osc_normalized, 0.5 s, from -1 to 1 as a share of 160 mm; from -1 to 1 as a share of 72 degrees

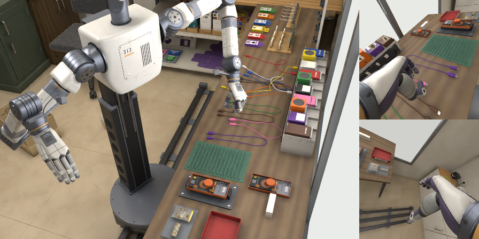R 360 -479 372, 0 0 -100, 100 0 0, 96, tips 15 -12 123, 21 106 124, 4 106 125, -13 107 122, -28 104 102. L 337 330 83, -6 -34 -94, -99 15 1, 13, tips 18 -28 106, 17 -67 107, 6 -43 74, -10 -40 66, -21 -39 59. Base. Camera 1218 -695 1237, -58 47 -66, 67 74 -6

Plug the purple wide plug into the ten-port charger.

[0.000, 0.000, 0.000, 0.000, 0.000, 0.000, -1.00, 0.000, 0.000, 0.000, 0.000, 0.000, 0.000, 0.000, 0.000, 0.000, 0.000, 0.000, 0.000, 0.000, 0.000, 0.000, -0.006, -0.222, -0.047, 0.003, -0.003, -0.194, 0.73, 0.000, 0.000, 0.000, 0.000, 0.000, 0.000, 0.000, 0.000, 0.000, 0.000, 0.000, 0.000, 0.000, 0.000, 0.000, 0.000, 0.000, 0.000]
